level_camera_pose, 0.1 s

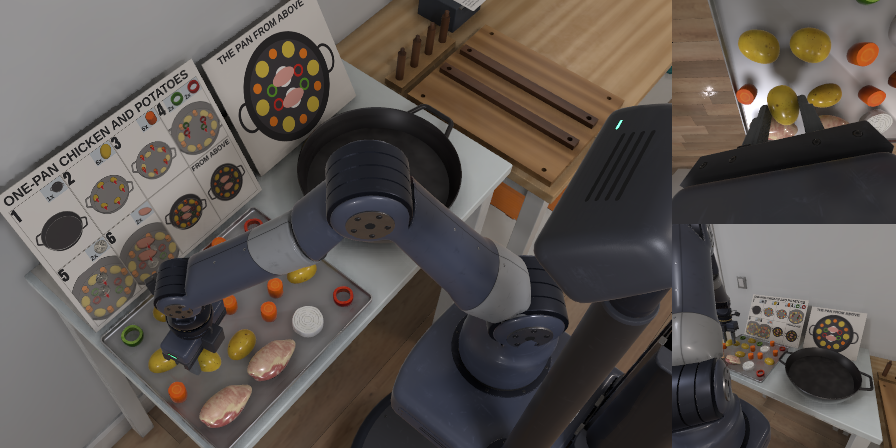R -208 1142 508, -1 100 -1, 44 1 90, 41. Base. Camera 2072, 1 83 56, 100 -1 0
R448785377499600499544501590041 B500500500

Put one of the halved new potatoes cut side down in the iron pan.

R448784377499600499544501590038
